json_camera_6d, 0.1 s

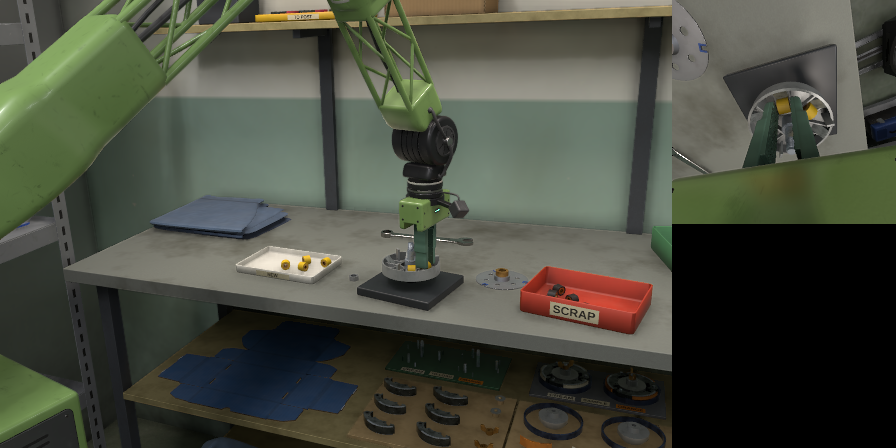R 168 81 1265, 4 95 29, -57 27 -78, 18. Base. Camera 511, -4 -95 -30
{"arm": {"position": [0.168, 0.081, 1.265], "rotation": [0.820, 0.134, -0.557, -0.571, 0.266, -0.777], "gripper": 0.018}, "base": [0.000, 0.000, 0.000]}

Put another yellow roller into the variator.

{"arm": {"position": [0.167, 0.076, 1.263], "rotation": [0.820, 0.134, -0.557, -0.571, 0.265, -0.777], "gripper": 0.028}, "base": [0.000, 0.000, 0.000]}
